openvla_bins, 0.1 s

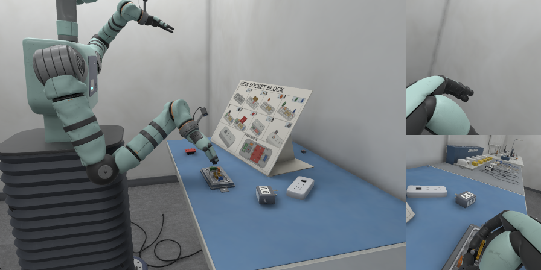R 42 80 884, 53 77 36, 24 27 -93, 4, tips 15 26 91, 15 48 92, 6 37 55. L -160 -513 1332, 90 44 -2, -12 21 -97, 81, tips 13 10 103, 18 -89 104, 3 -89 105. Base. Camera 373, -1 -96 -28

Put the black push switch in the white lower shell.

128 134 129 128 128 128 0 128 128 128 127 129 128 128 128 128 128 128 128 128 128 128 255 128 128 128 128 128 128 128 128 128 128 128 128
